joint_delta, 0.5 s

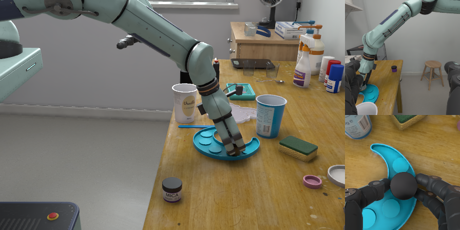R joints 5 72 14 60 132 -39 -47, 862 -167 42, 42 2 -91, 7 -100 0, 41, tips 0 -33 177, 15 33 178, -15 30 178. L joints 23 52 6 92 30 93 -82, 604 101 265, -1 -100 -7, -100 1 -1, 152, tips 0 92 177, 15 -91 178, -15 -91 178. Torso joints 538. Camera 683 -1064 527, 0 91 -41, 100 0 0

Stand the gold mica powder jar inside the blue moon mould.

R501501501499500500499515t500492500i500507500m500508500
